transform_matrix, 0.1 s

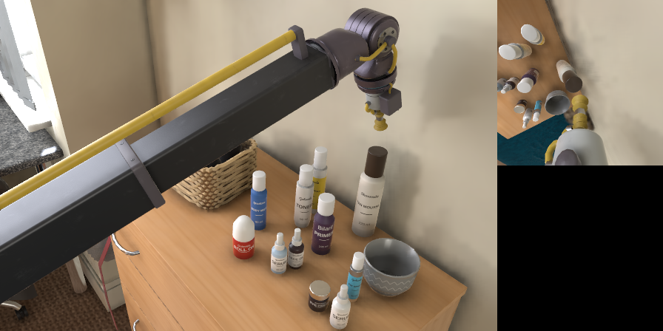R 683 -823 259, 19 -25 -95, 61 -72 32, 40. Camera -77 -673 667, 82 10 -56, 13 -99 0
matrix: 0.766 0.613 0.192 0.683 0.642 -0.724 -0.252 -0.823 -0.015 0.317 -0.948 0.259; gripper: 0.040

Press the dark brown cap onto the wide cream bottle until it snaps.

matrix: 0.768 0.571 0.289 0.676 0.640 -0.670 -0.377 -0.814 -0.022 0.474 -0.880 0.284
